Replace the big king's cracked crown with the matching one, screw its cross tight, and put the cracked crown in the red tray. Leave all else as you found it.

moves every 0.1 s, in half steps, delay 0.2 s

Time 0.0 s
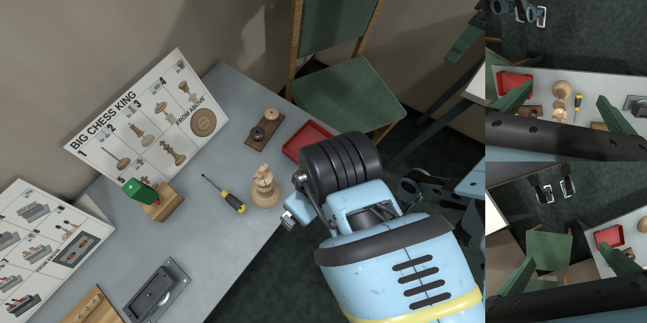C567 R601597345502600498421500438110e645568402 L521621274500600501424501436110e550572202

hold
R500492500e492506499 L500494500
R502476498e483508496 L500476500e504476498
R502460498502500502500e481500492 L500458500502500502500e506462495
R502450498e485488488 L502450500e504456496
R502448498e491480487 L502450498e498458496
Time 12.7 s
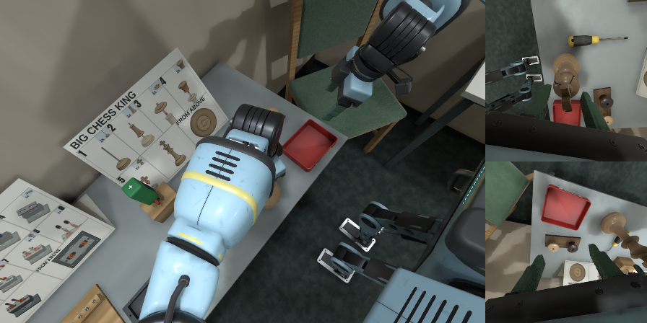C567 R541631339467594508477500403076e612586391 L497638297500600500455500589051e477567225

L500500500500604498500
L500500500500598500500e498510500
L500500500500562500500
L500500500500524500500
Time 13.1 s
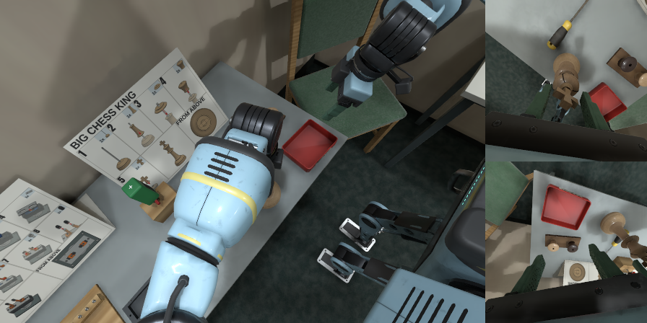C567 R541631339467594508477500403076e612586391 L497638297500600500530500595051e477569225

hold
L500500500500500500473
hold
hold
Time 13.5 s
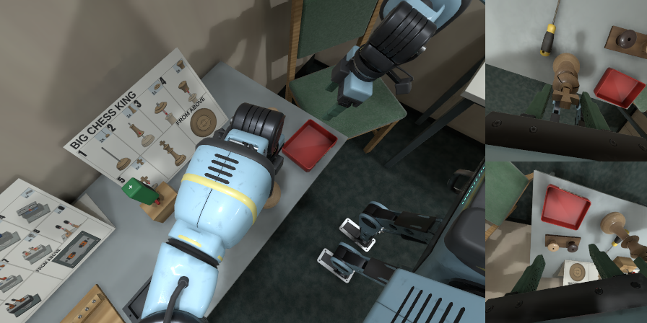C567 R541631339467594508477500403076e612586391 L497638297500600500556500583051e477570225

hold
hold
hold
L502500502500492500500
L502500502500456500500
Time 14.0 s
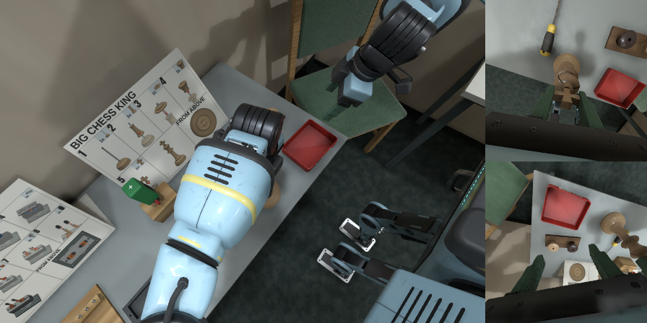C567 R541631339467594508477500403076e612586391 L497638297500600500556500583039e477570225

L500500502500416500500e502492502
L500500502500398502500
L500500500500394502500e502492502
L500500500500394502500
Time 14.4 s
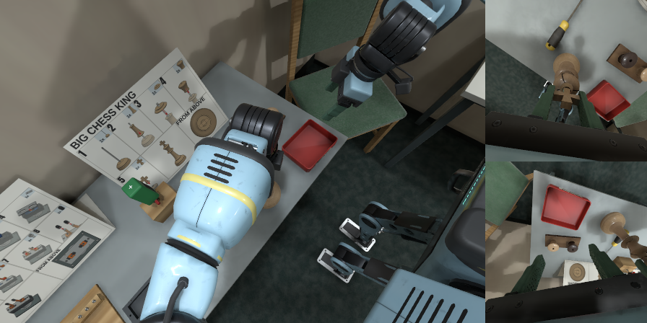C567 R541631339467594508477500403076e612586391 L497638297500600500527500596039e477569225

L500500500500394502500
L500500500500394502500e502492502
L500500500500394502500
L500500500500396502500
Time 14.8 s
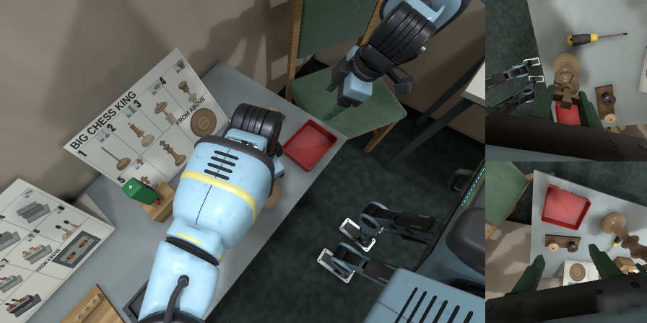C567 R541631339467594508477500403076e612586391 L497638297501600500443500582039e478566225

L500500500500396502500e504486504
L500500498498394502500
L500500498498394504500e502488504
L500500498498394504500
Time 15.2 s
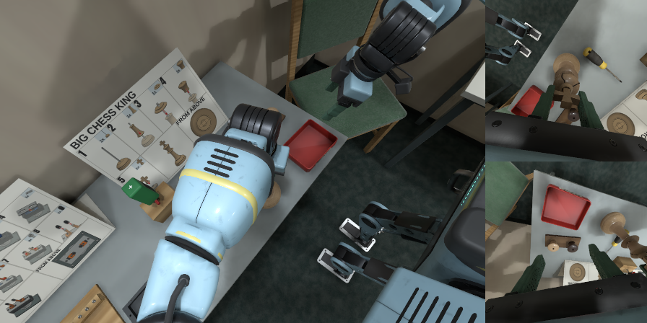C567 R541631339467594508477500403076e612586391 L497638297501600500404501528039e478564225

L500500498498394502500
L500502498498394502500e507482505
L500500498498402504500
L500502498498438502500
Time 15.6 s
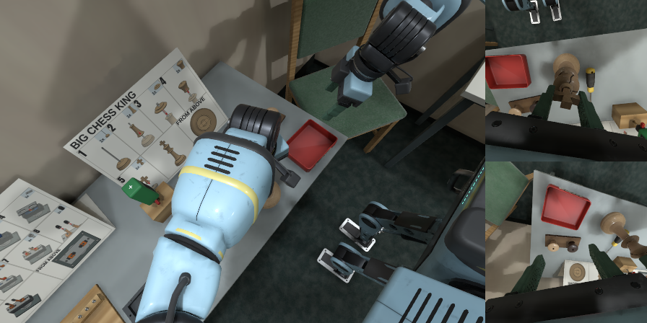C567 R541631339467594508477500403076e612586391 L497638297501600501418501443039e479562226

hold
hold
L500502498498500502500
hold
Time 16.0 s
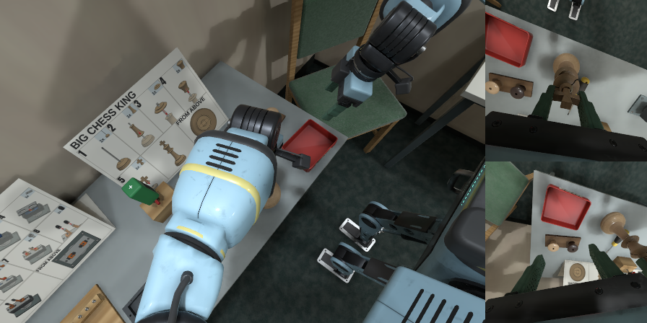C567 R541631339467594508477500403076e612586391 L497638297501600501445501417039e480559226

hold
L500502498498502502514
L500502498498502502512
L500500500
L500498500498500500500
L500498500498506500500
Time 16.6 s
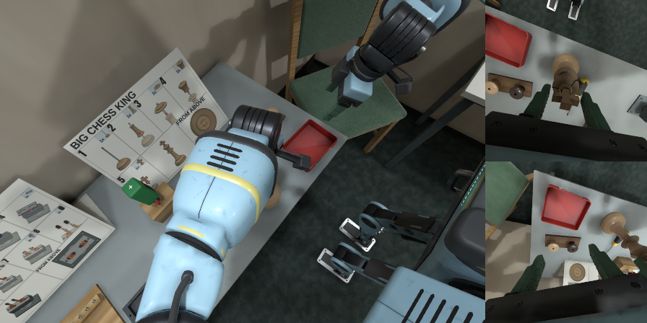C567 R541631339467594508477500403076e612586391 L497638297500600500445501417051e480559226

L500500500500544500500e496512500
L500500500500584500500
L500500500500602498500
L500500502500606498500e494516497
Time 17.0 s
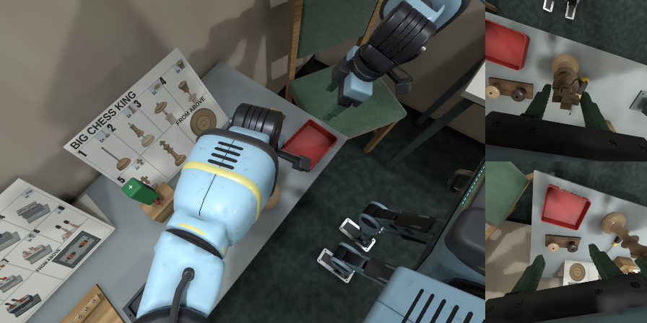C567 R541631339467594508477500403076e612586391 L498638297500600499440500420051e480560226

L500500502500606500500
L500502500500606500500e494516499
L500500500500606500500
L500500500500604498500e496518498
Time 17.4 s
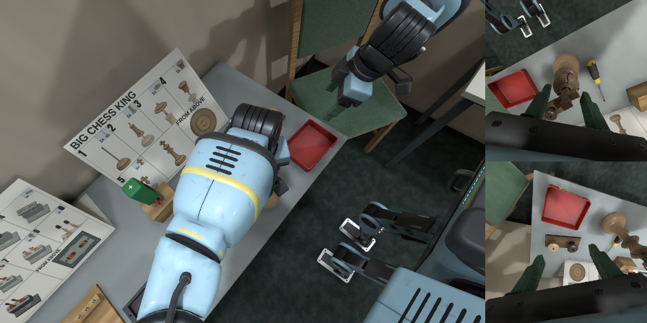C567 R541631339467594508477500403076e612586391 L497638297500600500402500482051e479563226

L500498502500606498500
L500502500498606500500
L502502500500606500500e498510500
L502498500500606500500
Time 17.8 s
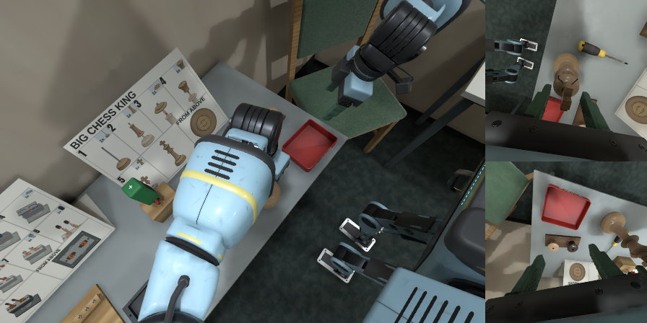C567 R541630339467594508477500403076e612586391 L497638297500600500424500564051e478566225

L500500500500606500500e496516498
L500504500498606498500
L500500500500606498500
L498494502502600500500e500504498
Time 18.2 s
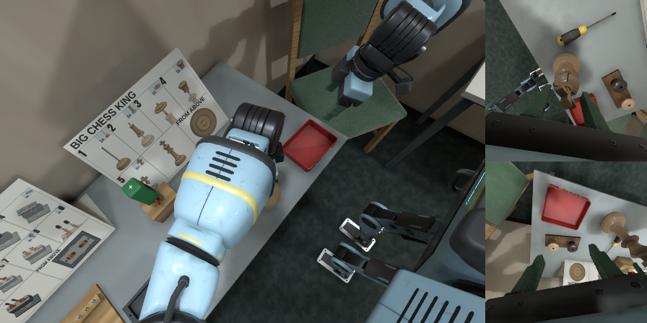C567 R541630339467594508477500403076e612585390 L497638297500600500482500598051e477568225

L500500500500564500500
hold
hold
L500500500500500500473
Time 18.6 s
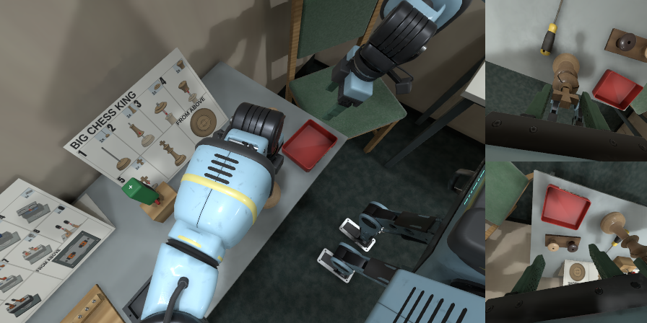C567 R541630339467594508477500403076e612585390 L497638297500600500555500584051e477570225

hold
hold
hold
L502500502500492500500
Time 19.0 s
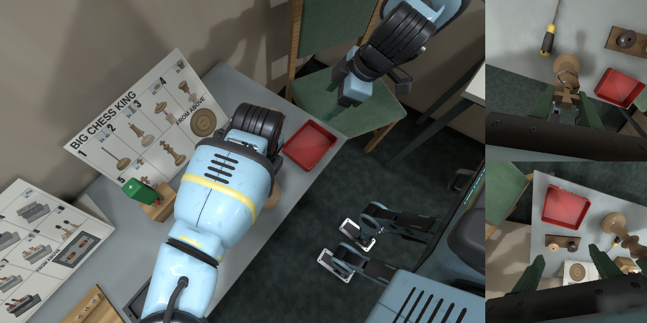C567 R541631339467594508477500403076e612585390 L497638297500600500556500583039e477570225

L502500502500454500500
L502500502500410502500e500496500
L502500500500390502500
L500500500500386502500
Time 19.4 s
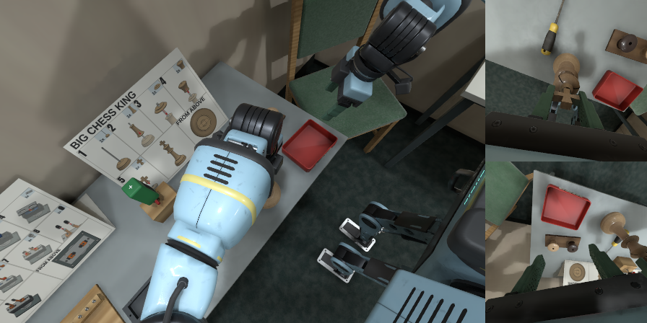C567 R541631339467594508477500403076e612585390 L497638297500600500551500586039e477569225

L500500500500386502500e505486506
L502500500500386502500
L500500500500386502500e502492502
L500500500500386502500
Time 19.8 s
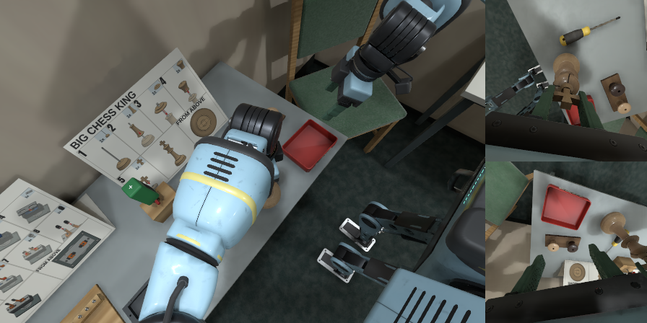C567 R541631339467594508477500403076e612586391 L497638297501600500464500593039e477567225

L500500500500386502500
L500500500498388502500e505486506
L500500500498386502500
L500500498498388502500
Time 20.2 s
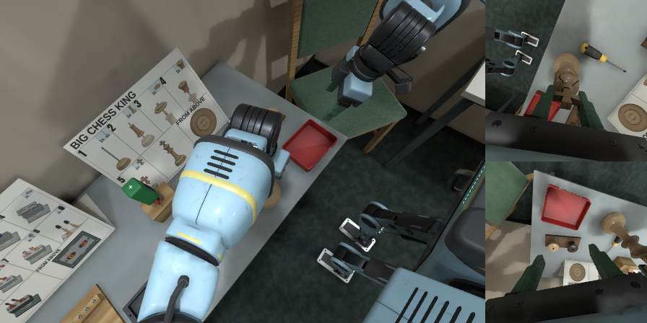C567 R541631339467594508477500403076e612586391 L497638297501600500411501545039e478565225

L500500498498386502500e507484507
L500500498498392504500
L500500498498414502500
L500500498498440502500e502494504
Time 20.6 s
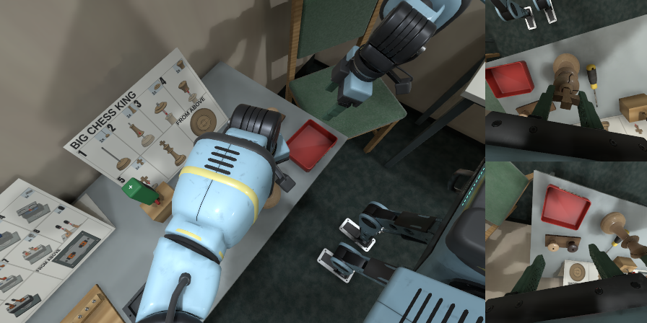C567 R541631339467594508477500403076e612586391 L497638297501600500411501454039e479562226

L500500498498466502500
L500500498498484502514
L500500498498494502512
L500500500498498502500
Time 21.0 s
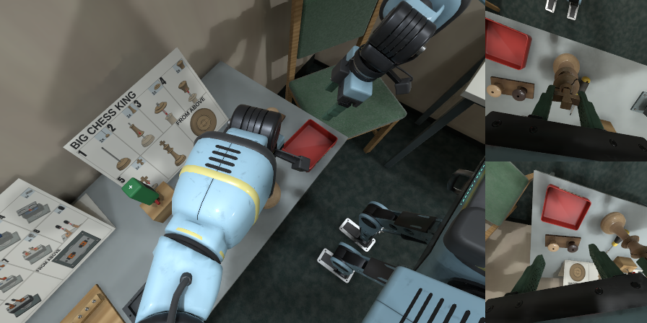C567 R541631339467594508477500403076e612586391 L497638297501600501442501419039e480560226

hold
L498500502500508500500
L498500500500544500500
L500500500500582500500
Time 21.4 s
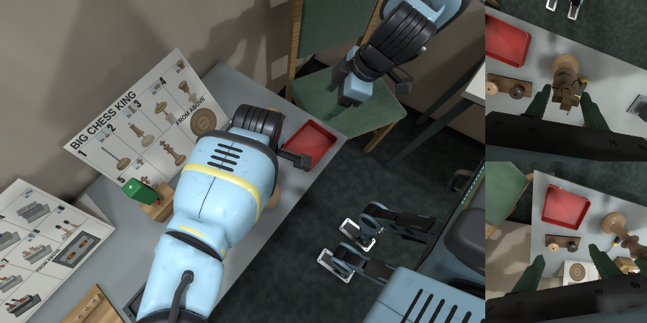C567 R541631339467594508477500403076e612586391 L498638297500600500445500417051e480560226

L502500500498602500500e494516501
L502500500498606498500
L500500502500606498500
L500500500500606498500e496516496
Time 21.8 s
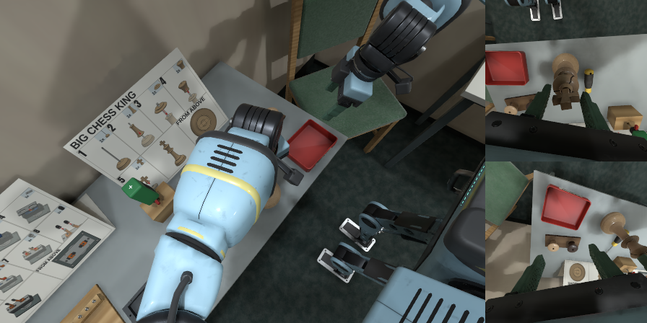C567 R541631339467594508477500403076e612586391 L498638297500600500411500454051e479562226

L500500500500606500500
L500500500500604500500
L500500500500604500500e496514496
L500500500500606498500
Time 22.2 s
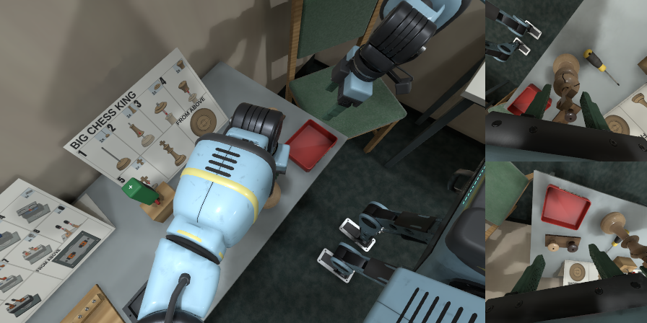C567 R541631339467594508477500403076e612586391 L497638297500600500405500531051e478565226

L500500500500606498500
L500498502500606500500e498510502
L500500500500606500500
L500502500500606500500
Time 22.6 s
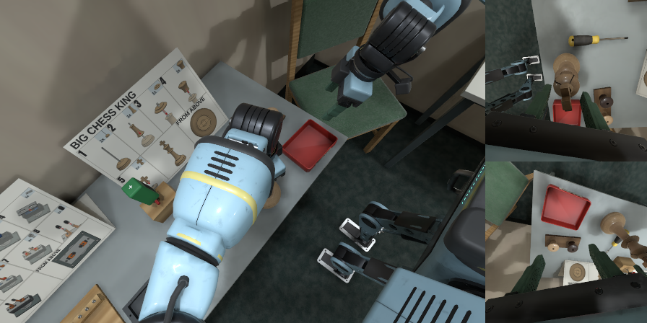C567 R541631339467594508477500403076e612586391 L497638297500600500446500584051e477567225

L500502500500606500500e498510500
L502500500500598500500
L500500500500562500500
L500500500
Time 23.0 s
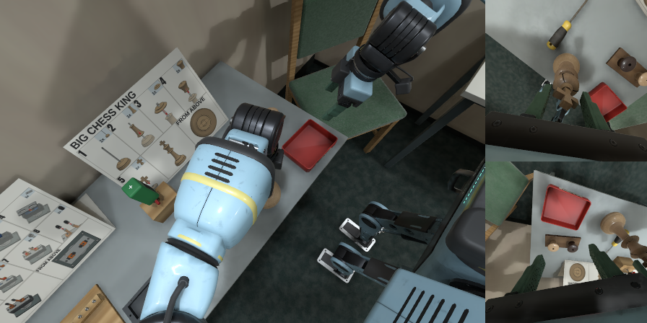C567 R541631339467594508477500403076e612586391 L497638297500600500531500595051e477569225

L500500500500504500500
L500500500500500500473
hold
hold
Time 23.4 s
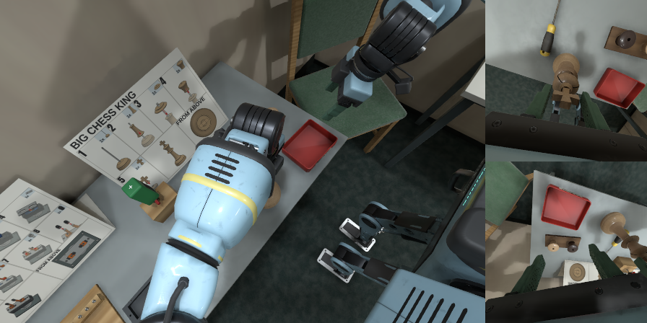C567 R541631339467594508477500403076e612585390 L498638297500600500556500583051e477569225

hold
L500500502500492500500e498508500
L500500502500456500500e500500502
L500500502500418500500
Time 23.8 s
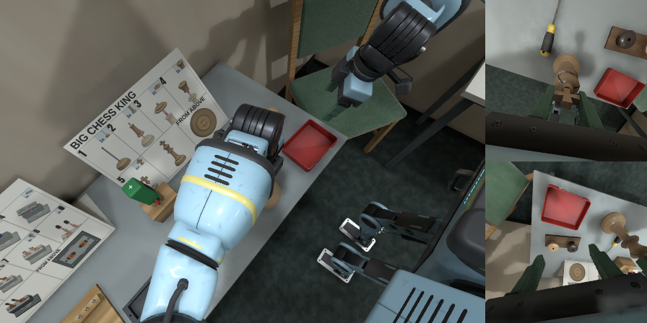C567 R541631339467594508477500403076e612585390 L497638297500600500556500583039e477569224

L500500502500398500500e502492504
L500500502500394500500
L500500500500394500500
L500500500500394502500e502492502
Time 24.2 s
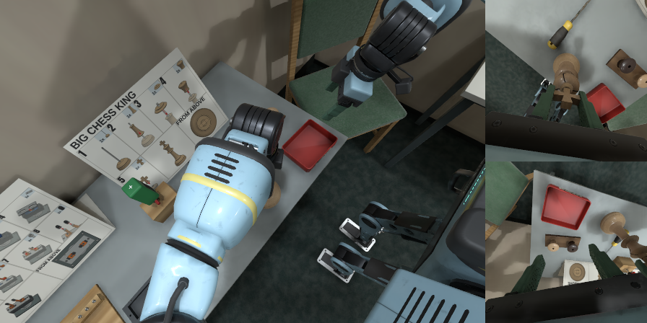C567 R541631339467594508477500403076e612586391 L497638297500600500509500600039e477569225

L500500500500394502500
L500500500500394502500
L500500500500394502500e504486504
L500500498500394502500
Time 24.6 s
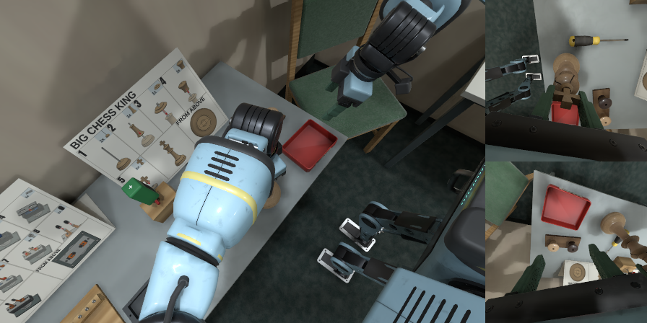C567 R541631339467594508477500403076e612586391 L497638297500600500443500582039e477567225

L500500498500394502500
L500500498498394502500e504486504
L500500498498394502500
L500500498498394502500e504486502
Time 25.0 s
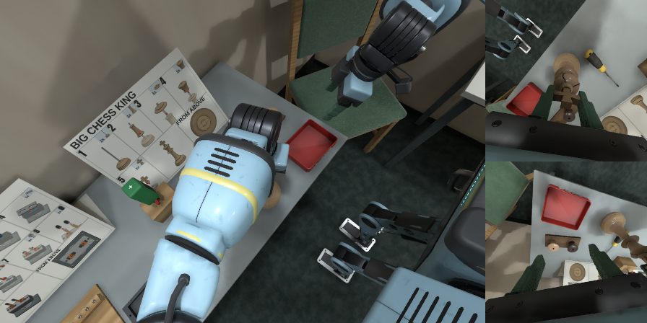C567 R541631339467594508477500403076e612586391 L497638297501600500400501509039e478564225

L500500498498394504500
L500500498498402504500e505488506
L500500498498438502500
L500500498498476502500
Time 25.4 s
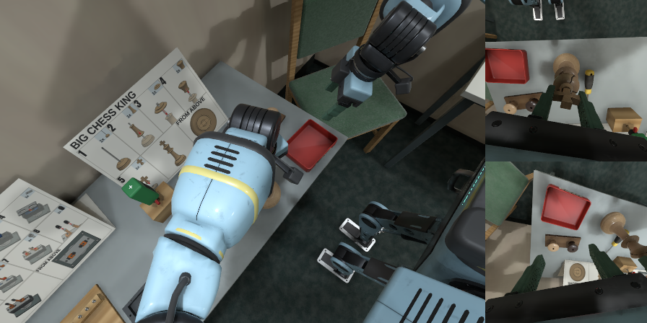C567 R541631339467594508477500403076e612586391 L497638297501600501424501436039e479561226

L502500498
hold
L502500498498500502515
L500500498498500502512
